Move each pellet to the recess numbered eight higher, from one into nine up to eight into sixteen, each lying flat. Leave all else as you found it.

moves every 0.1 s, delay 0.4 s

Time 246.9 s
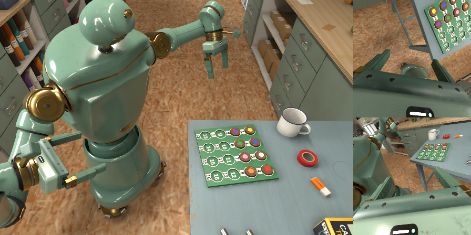C547 R445619336568536564566508425110e378664317 L540642445519593467439485422110e535630524

hold
R501499500
R506499498502501500500
R514500495505501500500
R524501492508502500500e519506499
R535501491510503501500e528508499
R546502491512503502500e534507500
R557504494514503504500e540505501
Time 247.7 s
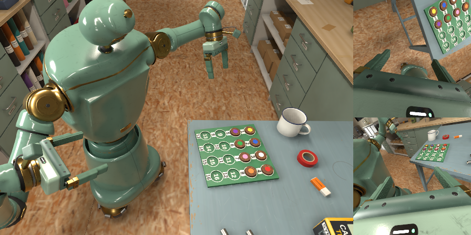C547 R450619335569533565565512425110e380664317 L540642445519593468439485422110e536630524

R568507500514503506500
R578509509513503508500
R586512521511502510500
R590515534507502512500 L499499501
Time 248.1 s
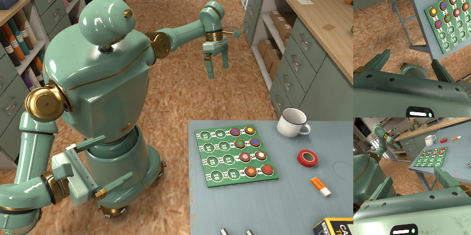C547 R472621332569524568562530427110e395667316 L540642445519593468439485422110e535630524

R590518546502503514500e560483514
R587522557498503514500e558477517
R580525564493504513500e556474522
R571528567488505512500e553472526
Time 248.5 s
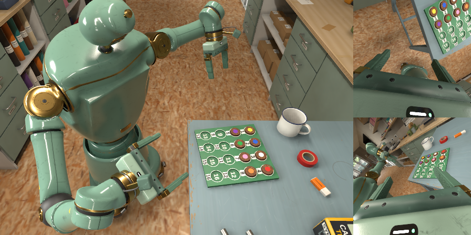C547 R510627343566526571553550432110e420664320 L540642445519593468439485422110e535630524

R561530565483505509500e548469529
R551530558481505506500e541468531
R542527549479506502500e534469531
R535523540478506499500e528472530
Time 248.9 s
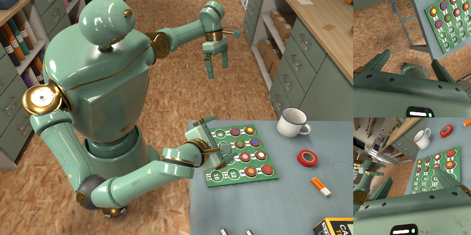C547 R541637367562544565541551425110e446653329 L540642446519593468439485422110e535630524

R529518530480505498500e523475528
R523514522482504497500e518478525
R518509515484504495500e512482521
R513504510488503495500e508487516
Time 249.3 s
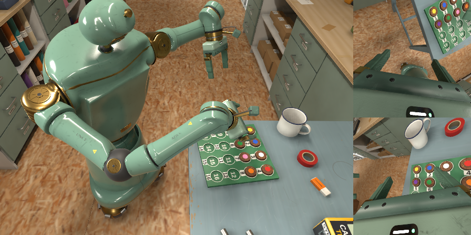C547 R561650389563565543533528410110e461639343 L540642446519593468439485422110e535630524

R508502506492501497500e505491511
R504501502495501498500
hold
R499499500500500500500
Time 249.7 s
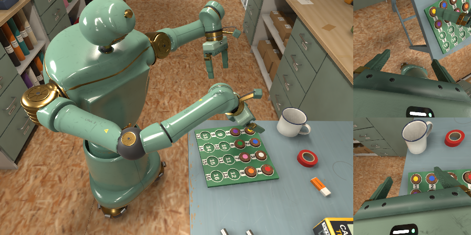C547 R569655397568569524529504404110e467631352 L540642446519593468439485422110e535630524

R500499500
hold
R500501501500500500460
R500507500500500500460
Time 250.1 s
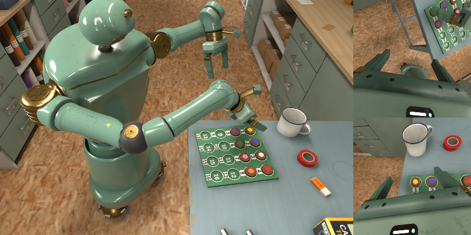C547 R570655397570569521528500404110e468630354 L540642446519593467439485422110e535630524

R500515500500500500460
R500524500500500500474
R500527500
R500522500
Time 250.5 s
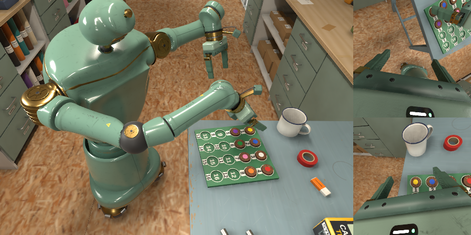C547 R571656397569569521529500404074e468631354 L540642446519593467439485422110e535630524

R499515500
R499512501
R499510501
R499506500
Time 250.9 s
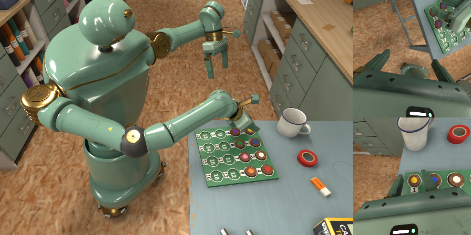C547 R571667397569569521529500404048e468637355 L540642445519593467439485422110e535630524

hold
hold
R500499501500500500485
hold
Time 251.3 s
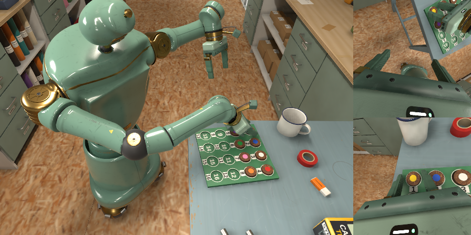C547 R571671397569569521529500404048e467639355 L540642446519593467439485422110e535630524

hold
hold
R499497500
R499491500
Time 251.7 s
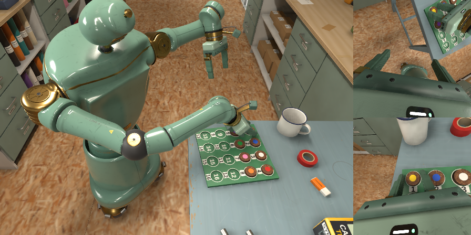C547 R571671397569569521529500404037e467639355 L540642446519593467439485422110e535630524

R496486499
R488486499
R476489498
R463492496500500500500
R455496495
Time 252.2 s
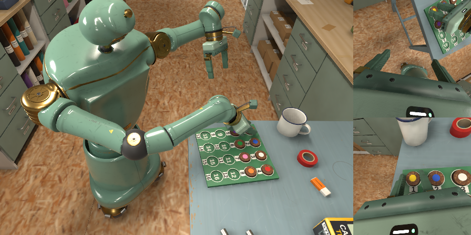C547 R571669397569569521529500404037e467638354 L540642445519593467439485422110e535630524

R453501495
R458506496
R470510497
R482510499500500501500
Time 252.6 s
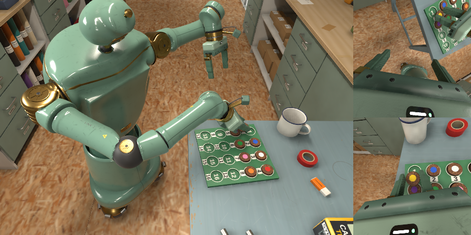C547 R559665396570568520528500404037e460637340 L540642445519593467439485422110e536630524

R492505500
R497501500
hold
hold
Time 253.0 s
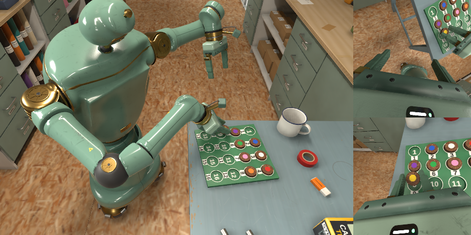C547 R543667394570569520528500404037e453640332 L540642445519593467439485422110e536630524

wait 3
R500501500
R501503499
R501506500
R500507500
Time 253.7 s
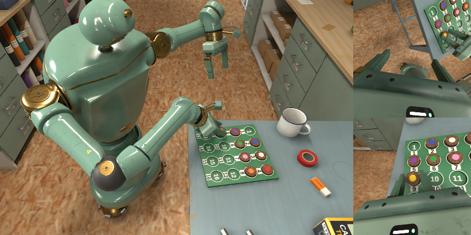C547 R542668394570569520528500404037e453640332 L540642445519593467439485422110e535630524

R499505500
R499503500500500500511
hold
hold
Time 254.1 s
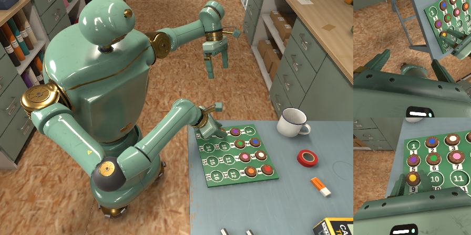C547 R543671394569569520528500404037e453641332 L540642446519593467439485422110e535630524

hold
R499498500
R500492500
R502487500
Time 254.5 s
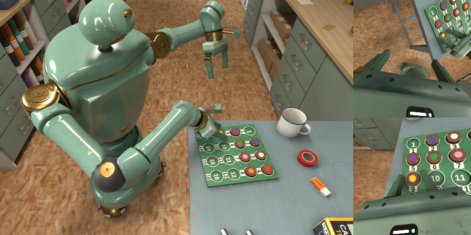C547 R542672394569569520528500404048e453642332 L540642445519593467439485422110e535630524

R509487497500501500500
R519489493500502500500
R534493488500503499500
R545496484500503499500
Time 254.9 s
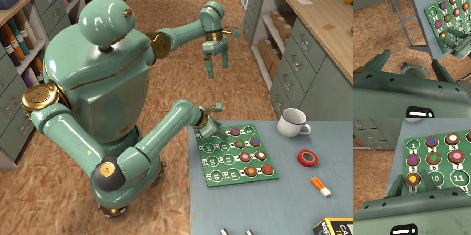C547 R543668394569569520528500404048e453640332 L540642445519593467439485422110e535630524

R549499482500504499500
R546502483500504499500
R534506487500503499500
R521507492
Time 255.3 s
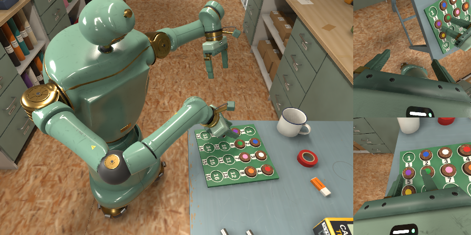C547 R557666389570569518525500403048e459638338 L540642446519593468439485422110e535630524

R509504496499501499500
R502501499
hold
hold
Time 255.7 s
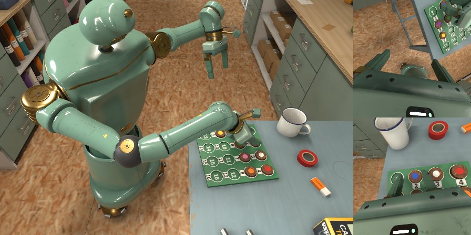C547 R572668383571569516521501402048e465637349 L540642446519593468439485422110e535630524

hold
hold
hold
hold
R500499500
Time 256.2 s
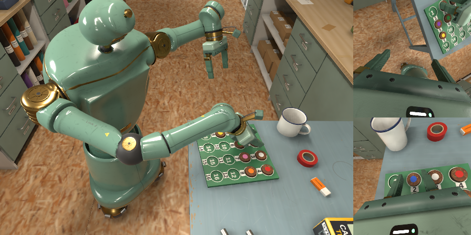C547 R573669383571568515520500402048e465637350 L540642446519593467439485422110e535630524

R500498500
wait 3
R499504500
R499508501
R499506501
R499502500
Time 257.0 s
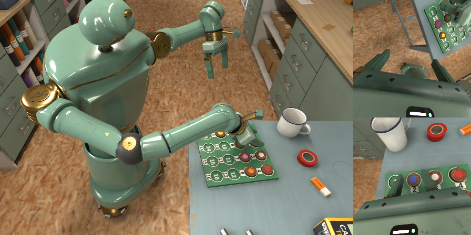C547 R573668383571568515520500402048e466637350 L540642445519593467439485422110e535630524

hold
R499500500500500500485
hold
hold
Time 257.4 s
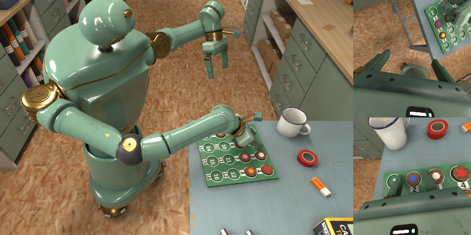C547 R573671383571568515520500402048e465639350 L540642445519593467439485422110e535630524

hold
R500498500
R500493500
R498487500
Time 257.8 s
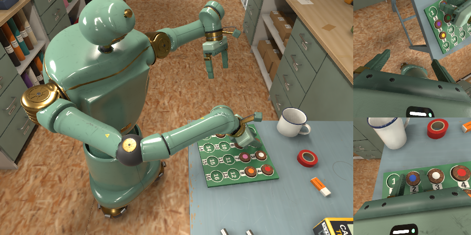C547 R573671383571568515520500402037e465639350 L540642446519593467439485422110e535630524

R490485499
R480487498
R467491496500501500500
R457494495
R453499495501501501500
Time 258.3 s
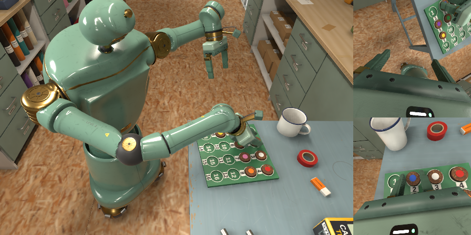C547 R572667383571568514520500402037e465637347 L540642446519593467439485422110e535630524

R455505495
R466509497
R479510499
R490507499
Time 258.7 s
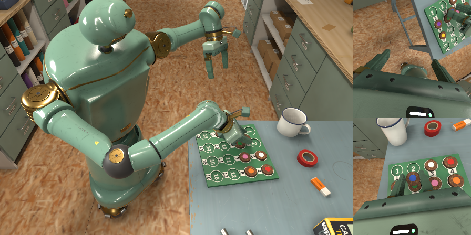C547 R557664381572568513519499402037e455637333 L540642445519593467439485422110e536630524

R497503500
hold
hold
R499499500
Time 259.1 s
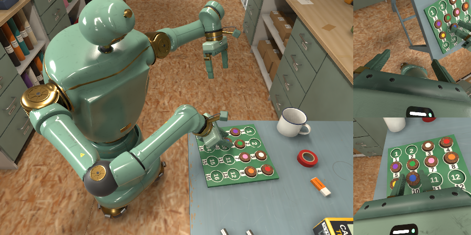C547 R544667379572568514518500402037e448639327 L540642445519593467439485422110e536630524

hold
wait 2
R500505500
R499510499
R499508500
